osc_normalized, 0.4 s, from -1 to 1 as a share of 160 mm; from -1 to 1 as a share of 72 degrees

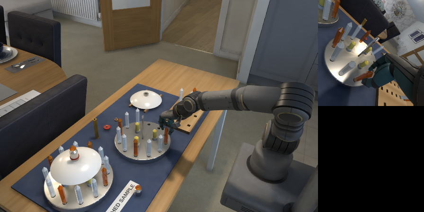R 459 64 926, 0 0 -100, 96 -27 0, 15, tips 13 20 105, 13 59 105, 6 36 62. Base. Camera 143 774 1607, 36 -72 -59, -88 -47 4

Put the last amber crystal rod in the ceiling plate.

[0.017, -0.357, 0.225, 0.000, 0.000, 0.000, 0.62, 0.000, 0.000, 0.000, 0.000, 0.000, 0.000, 0.000, 0.000, 0.000, 0.000, 0.000, 0.000]
